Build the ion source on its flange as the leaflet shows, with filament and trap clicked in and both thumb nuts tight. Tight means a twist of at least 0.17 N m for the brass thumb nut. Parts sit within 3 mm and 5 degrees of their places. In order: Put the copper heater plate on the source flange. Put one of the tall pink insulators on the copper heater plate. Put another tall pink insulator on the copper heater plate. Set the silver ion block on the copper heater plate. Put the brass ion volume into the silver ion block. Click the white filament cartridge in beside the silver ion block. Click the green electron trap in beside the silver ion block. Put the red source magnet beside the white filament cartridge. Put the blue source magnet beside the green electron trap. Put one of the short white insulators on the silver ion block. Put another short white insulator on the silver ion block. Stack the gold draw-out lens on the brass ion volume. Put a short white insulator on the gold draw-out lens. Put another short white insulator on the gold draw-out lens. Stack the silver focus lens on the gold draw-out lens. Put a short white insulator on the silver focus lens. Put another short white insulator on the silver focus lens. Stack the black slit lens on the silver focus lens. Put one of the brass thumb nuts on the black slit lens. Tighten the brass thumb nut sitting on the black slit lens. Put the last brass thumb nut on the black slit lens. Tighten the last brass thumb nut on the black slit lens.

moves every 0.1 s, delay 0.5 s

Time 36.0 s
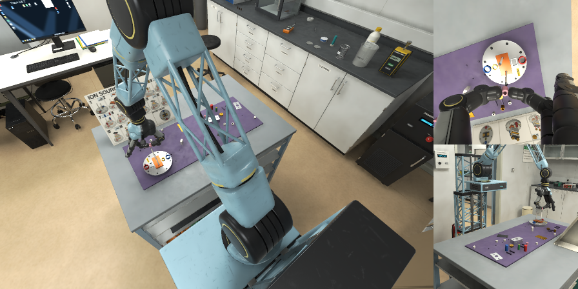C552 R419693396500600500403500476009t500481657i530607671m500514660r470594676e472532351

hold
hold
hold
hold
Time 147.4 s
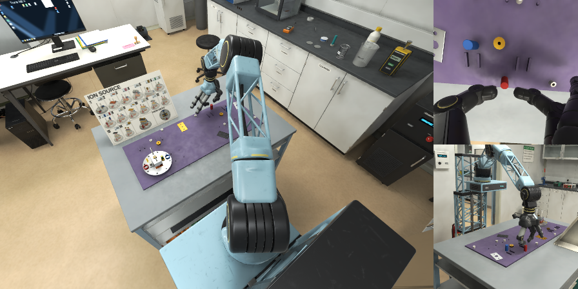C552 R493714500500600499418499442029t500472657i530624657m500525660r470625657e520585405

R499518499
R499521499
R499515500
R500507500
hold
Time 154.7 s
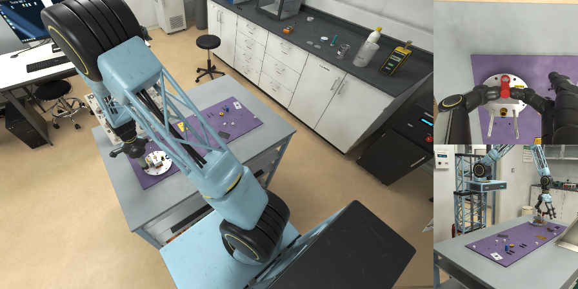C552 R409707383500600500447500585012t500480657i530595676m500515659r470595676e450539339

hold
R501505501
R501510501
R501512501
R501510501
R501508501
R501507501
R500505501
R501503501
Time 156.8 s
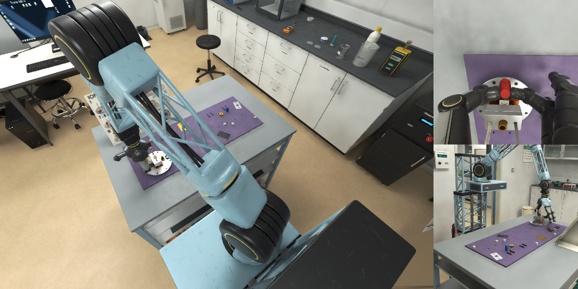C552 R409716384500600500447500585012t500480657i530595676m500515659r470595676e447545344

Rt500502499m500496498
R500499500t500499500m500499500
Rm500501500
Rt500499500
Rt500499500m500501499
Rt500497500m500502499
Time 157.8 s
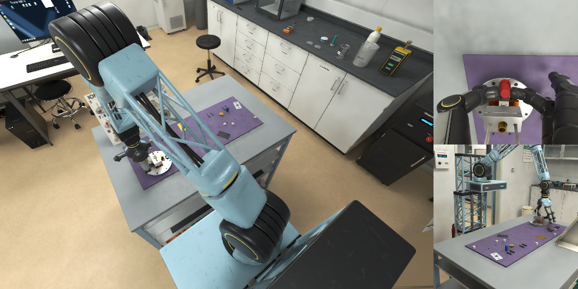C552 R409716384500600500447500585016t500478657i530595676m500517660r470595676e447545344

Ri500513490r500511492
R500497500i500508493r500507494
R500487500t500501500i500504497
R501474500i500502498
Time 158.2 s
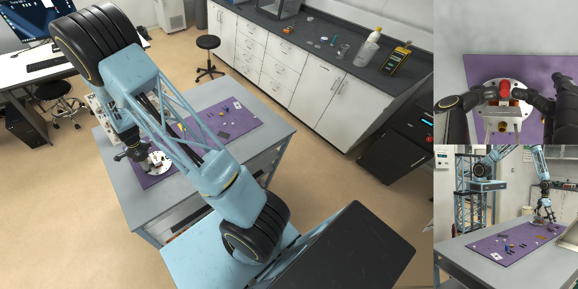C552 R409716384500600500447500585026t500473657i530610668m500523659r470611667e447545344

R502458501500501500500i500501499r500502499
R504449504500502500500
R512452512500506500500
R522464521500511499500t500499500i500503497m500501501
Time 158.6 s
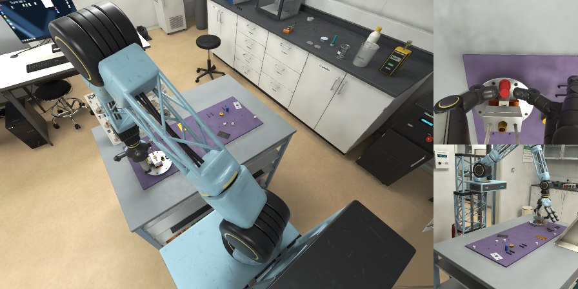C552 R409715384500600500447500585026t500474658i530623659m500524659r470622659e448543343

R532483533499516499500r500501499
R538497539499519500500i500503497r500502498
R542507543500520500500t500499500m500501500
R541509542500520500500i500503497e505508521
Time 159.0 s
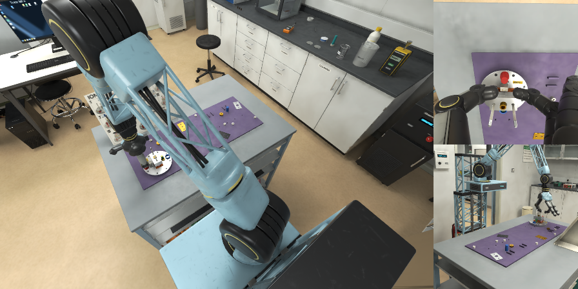C552 R410698385499600500449499586026t500474658i530621661m500524659r470624657e457532336

R541509541500520499500i500503497e504510522
R542509542500520499500i500506494e507510524
R543509543500520500500e509511526
R542509543501521500500e510512526
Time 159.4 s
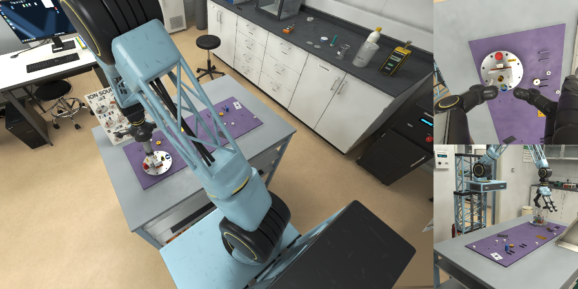C552 R424692398499600500470500595027t500473658i530619662m500524660r470623659e463531341

R541509542501521500500e510514526
R541509542501520500500e510515526
R542509542500520500500
R541509542500520500500
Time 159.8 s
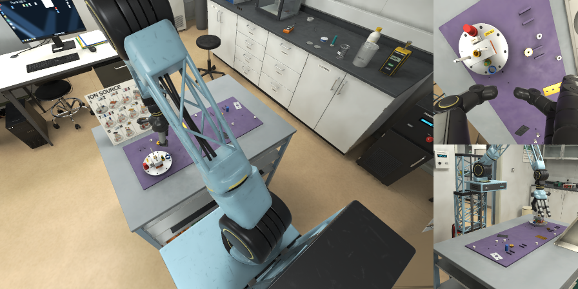C552 R441696415500600499498501600029t500473658i530618663m500525660r470623659e466535351

R542509542501520500500
R541509542501520500500
R542509542501520500500
R541509542501520500500
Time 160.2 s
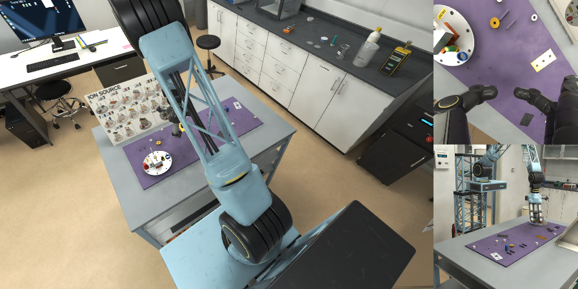C552 R460700434500600499530501595029t500473658i530619662m500525660r470623659e470541362

R542509542501521500500
R542509542501521500500
R541510543500520500500
R541509542500520499500
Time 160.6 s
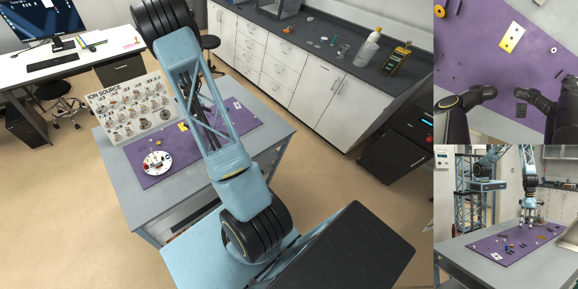C552 R474703449500600499553501585029t500473658i530619662m500525660r470623659e475549373

R540509541501519499500
R538508538501518500500
R534508534501517500500
R531507531501515500500
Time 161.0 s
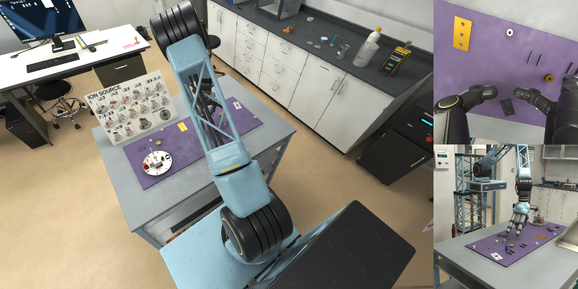C552 R491707465499600499575501566029t500473658i530619662m500525660r470623659e481560384

R525506526501512500500
R521504521501510500500
R517503516501508500500
R511502512501506500500
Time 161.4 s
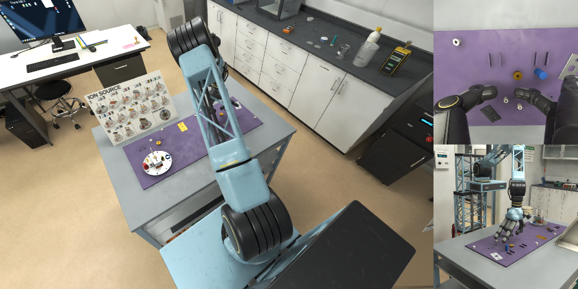C552 R508711481500600499590501544029t500473658i530619662m500525660r470623659e488572394

R506501506
R502500502
hold
hold
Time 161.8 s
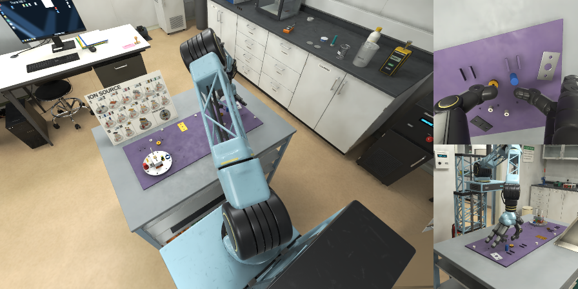C552 R517713491500600499596501528029t500473658i530619662m500525660r470623659e493581399

hold
R500506499e495505500
R500512497e495507501
R499516497e498509503
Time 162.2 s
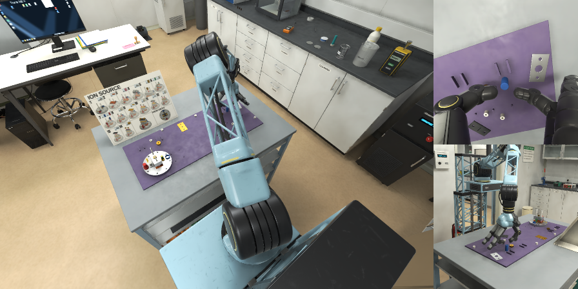C552 R520713494500600500597500524029t500473658i530619662m500525660r470623659e494582400

R500514499
R501511500
R500508500
R500505500
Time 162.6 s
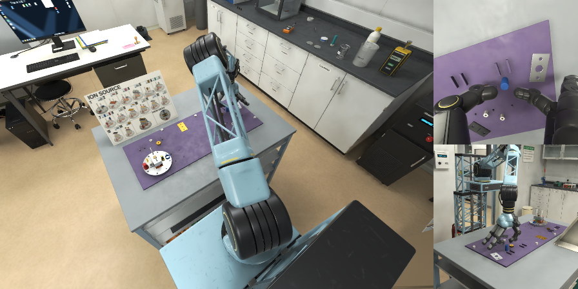C552 R520716493500600500597500525029t500473658i530619662m500525660r470623659e493583400

R499502499
R500500500
Rt500502500m500498500r500502498
R501500500t500505500m500495500
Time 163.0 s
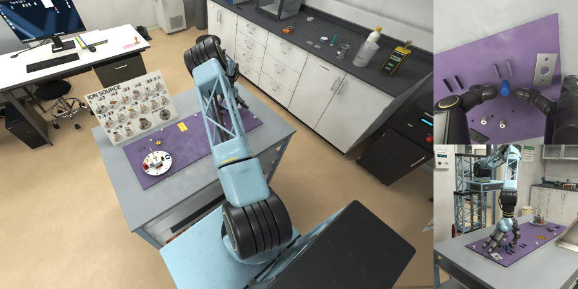C552 R520720493500600500597500525029t500473658i530619662m500525660r470623659e493586401

Rm500495500
Rt500504500m500495500
Rt500503500m500495500
Rt500503500m500495500
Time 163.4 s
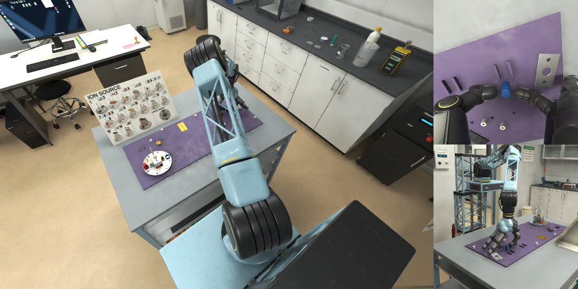C552 R520721493500600500597500525028t500473658i530619662m500525660r470623659e493586401

Rt500503500m500495500
Rt500500499m500498499
Rt500503497i500503497m500493496r500499500
Rt500507496i500499501m500488493r500496503
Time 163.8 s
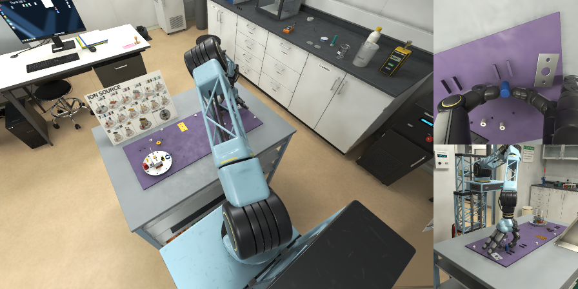C552 R520721493500600500597500525016t500478658i530619662m500518660r470622659e493586401

Rt500508495i500495504m500487492r500493505
Rt500509496i500494504m500486493r500494504
Ri500494504r500496503
Ri500494504
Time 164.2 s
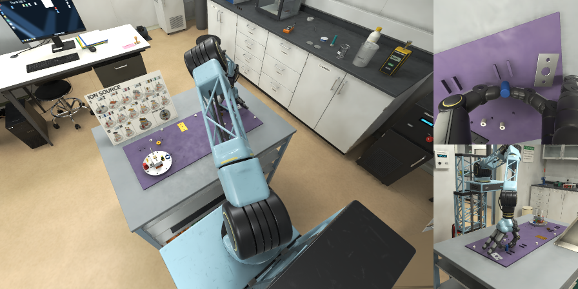C552 R520721493500600500597500525014t500479658i530619662m500516660r470621660e493586401

Ri500492505r500501499
hold
Ri500494503
Ri500495502
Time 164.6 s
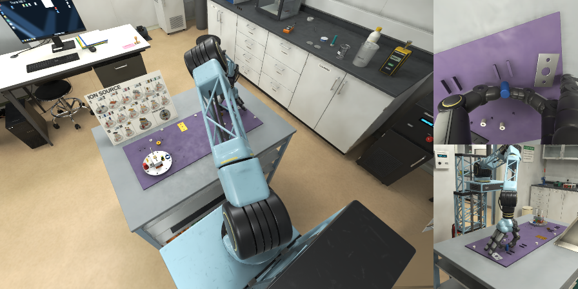C552 R520721493500600500597500525012t500480657i530611668m500515659r470607671e493586401

R500497500i500495502
R500493500i500495502r500504497
R500485499i500495502
R499476499
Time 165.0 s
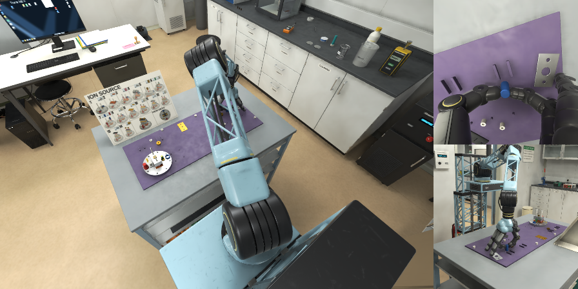C552 R520721493500600500597500525012t500480657i530603672m500515660r470604673e493586401

R494472494500501500500
R487477485500503500500
R477486474500506500500
R468493464500507500500
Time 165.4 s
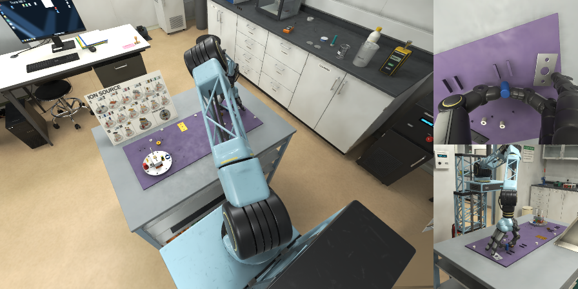C552 R520719493500600500597500525012t500480657i530597675m500515660r470602674e493585401

R463496458499508499500
R461497455499509499500
R461496456499509500500
R461497456500509500500e469479471
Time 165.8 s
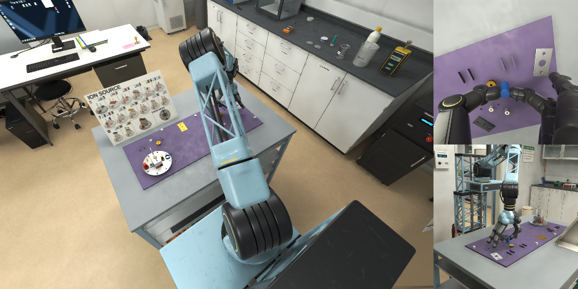C552 R515710487499600500598501520012t500480657i530595676m500515660r470602674e489575395

R462497456499508500500e469481470
R460497455499508500500
R461497456499509500500
R461497456500509500500
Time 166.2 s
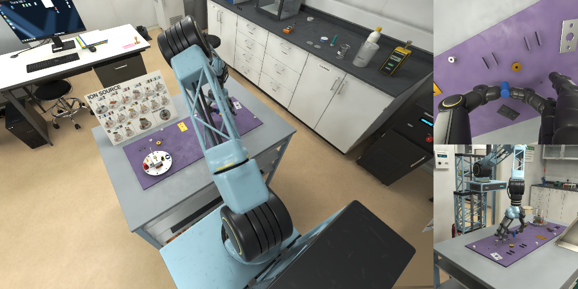C552 R500708470500600500600500508012t500480657i530595676m500515660r470601674e477564385

R461497456499509500500
R461497456499508500500
R462497456499508500500
R462497456500509500500
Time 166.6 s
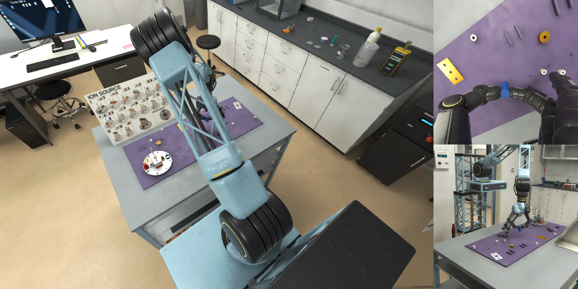C552 R484707453500600501600500496012t500480657i530595676m500515660r470601674e465556373

R461497456500509500500
R461497457499509500500
R462497457499508499500
R464497459499508500500e478495462
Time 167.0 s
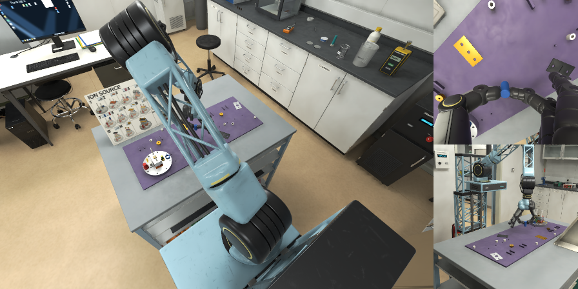C552 R466706433500600500598500482012t500480657i530595676m500515660r470601674e455550359

R467497462500507500500e481496465
R471498467500506500500
R475499472499505500500
R479500476499505500500
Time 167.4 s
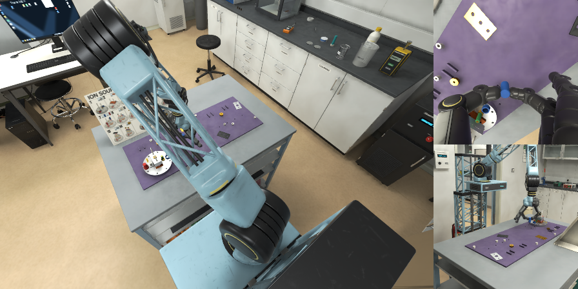C552 R452705418500600500596500471012t500480657i530595676m500515660r470601674e447546345

R485503482500504500500
R490507489500502500500
R496508495
R498505499
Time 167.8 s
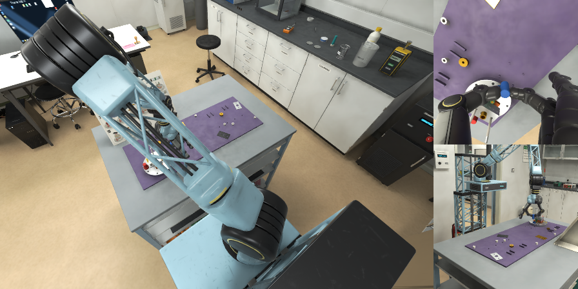C552 R440704404500600500593500463012t500480657i530595676m500515660r470601674e440544332

hold
hold
R501500500
hold
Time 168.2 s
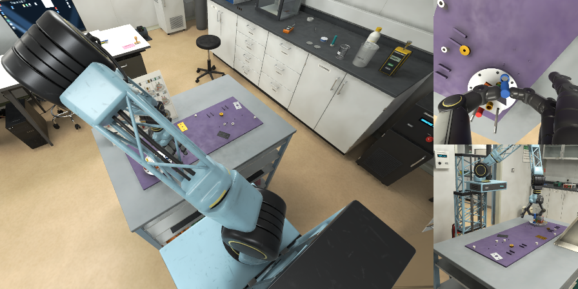C552 R435707399500600500591500459012t500480657i530595676m500515660r470601674e437545328

hold
hold
hold
hold
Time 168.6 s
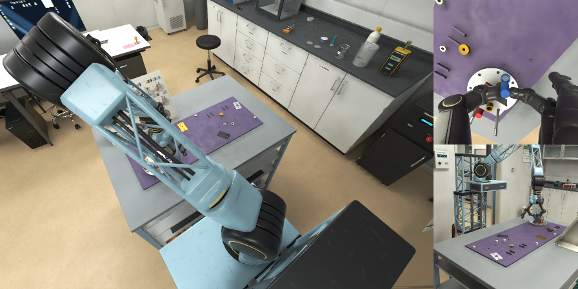C552 R435707398500600500591500459012t500480657i530595676m500515660r470601674e437546329

R501505501
R501510501
R501512501
R501509500
R501506500
R500506500
R500505500
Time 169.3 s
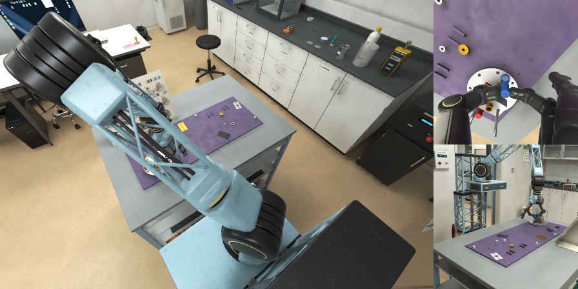C552 R435708399500600500591500459012t500480657i530595676m500515660r470601674e437547330

R500503498
R500501498
R499502498
R500503500
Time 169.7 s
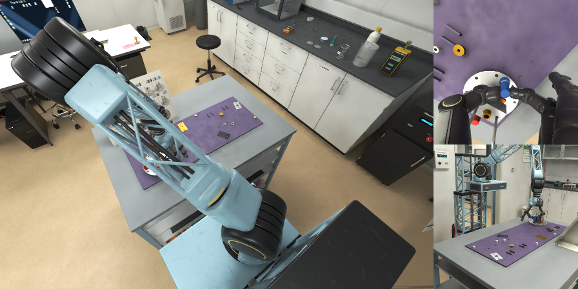C552 R435712399500600500591500459012t500480657i530595676m500515660r470601674e436549332

R500503501
R501504501
R500505500
R500504500
